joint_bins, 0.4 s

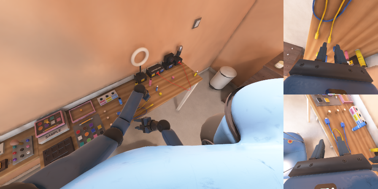R joints -8 -33 120 41 -55 78, 333 -59 888, 47 61 -64, 85 -10 52, 42. L joints -41 28 65 4 -75 -16, 519 -187 879, 19 -26 -95, 84 55 2, 28. Torso joints 745. Base. Camera 97 -22 1656, 51 -16 -85, -30 -95 0

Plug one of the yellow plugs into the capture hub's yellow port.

129 128 128 129 127 127 115 126 136 115 129 130 131 75 128 128 128 128
